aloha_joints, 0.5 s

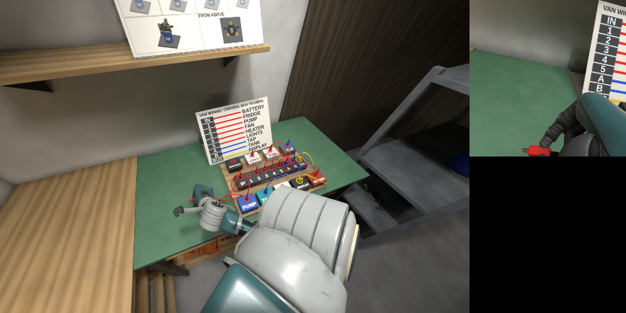R joints -23 18 -10 127 -25 -61 80, 419 -206 887, 43 16 -89, 66 -73 19, 0, tips 13 36 123, 16 57 125, 7 45 62, -10 43 56, -22 42 51. Torso joints 803. Base. Head -54 49. Camera 97 -66 1522, 39 -53 -76, -80 -59 0
[-0.395, 0.308, -0.172, 2.208, -0.442, -1.062, 1.388, 0.00, 0.013, 0.036, 0.123, 0.016, 0.057, 0.125, 0.007, 0.045, 0.062, -0.010, 0.043, 0.056, -0.022, 0.042, 0.051, 0.803, 0.000, 0.000, 0.000, -0.935, 0.856]

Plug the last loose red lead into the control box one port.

[-0.394, 0.357, -0.247, 2.331, -0.686, -1.307, 1.180, 0.00, 0.019, 0.059, 0.114, 0.020, 0.034, 0.114, 0.006, 0.045, 0.063, -0.010, 0.043, 0.056, -0.021, 0.041, 0.051, 0.803, 0.000, 0.000, 0.000, -0.934, 0.856]
